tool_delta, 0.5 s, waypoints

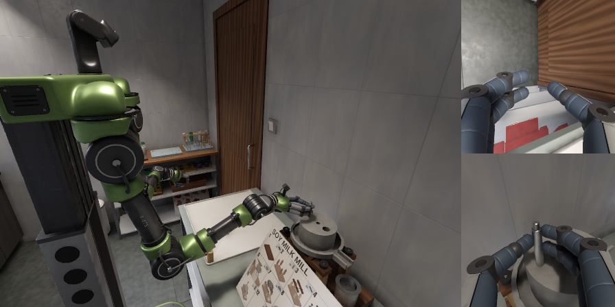R 311 515 733, 98 17 -7, -7 -3 -100, 7, tips 0 -13 145, 12 11 146, -12 11 146. L -330 733 1333, 31 80 51, 84 -48 25, 22, tips 0 20 145, 12 -19 146, -12 -18 147. Base. Camera 805, 0 36 93, 100 1 0

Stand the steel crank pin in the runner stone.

R500500501500500500520t500490500i500510500m500511500 L500500500500500500501t500500500i500500500m500500500 B500500500
